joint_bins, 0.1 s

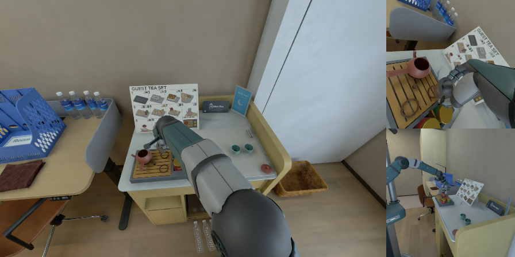R joints -88 39 73 31 -2, 68 699 154, 2 -1 -100, 1 100 -1, 48, tips 16 14 124, 24 78 125, 6 77 126. Torso joints 630. Base. Head 60 45. Camera -19 244 695, 35 62 -70, 87 -50 0

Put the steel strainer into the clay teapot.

123 136 114 135 127 89 127 128 128 128 128 128 128 128 128 128 128 128 128 128 128
